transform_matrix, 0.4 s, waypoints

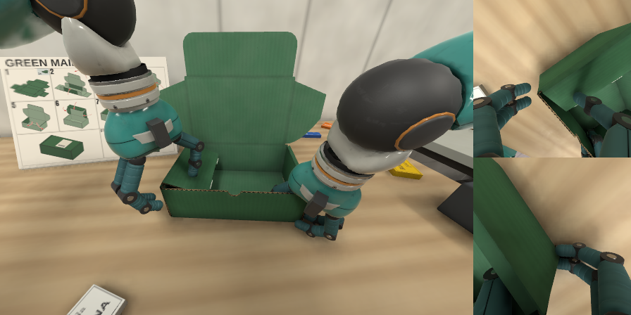R 388 -114 5, 25 5 -97, -56 -81 -19, 3, tips 0 -10 127, 12 12 128, -12 9 132. L 400 108 78, 11 -7 -99, 76 -64 13, 62, tips 0 40 139, 12 -39 140, -12 -39 140. Base. Head 0 33. Camera 197 0 269, 84 0 -54, 0 -100 0
right matrix: 0.793 -0.556 0.249 0.388 -0.584 -0.810 0.053 -0.114 0.172 -0.188 -0.967 0.005; gripper: 0.003; thumb: 0.000 -0.010 0.127; index: 0.012 0.012 0.128; middle: -0.012 0.009 0.132
left matrix: 0.640 0.761 0.107 0.400 0.769 -0.636 -0.069 0.108 0.016 0.127 -0.992 0.078; gripper: 0.062; thumb: 0.000 0.040 0.139; index: 0.012 -0.039 0.140; middle: -0.012 -0.039 0.140
base: 0.000 0.000 0.000
head: 0.000 0.577

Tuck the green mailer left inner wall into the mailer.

right matrix: 0.792 -0.558 0.247 0.386 -0.585 -0.809 0.050 -0.115 0.172 -0.184 -0.968 -0.001; gripper: 0.000; thumb: 0.000 0.003 0.118; index: 0.012 -0.003 0.118; middle: -0.012 0.008 0.133
left matrix: 0.718 0.684 0.131 0.413 0.690 -0.724 0.001 0.106 0.095 0.090 -0.991 0.067; gripper: 0.063; thumb: 0.000 0.041 0.139
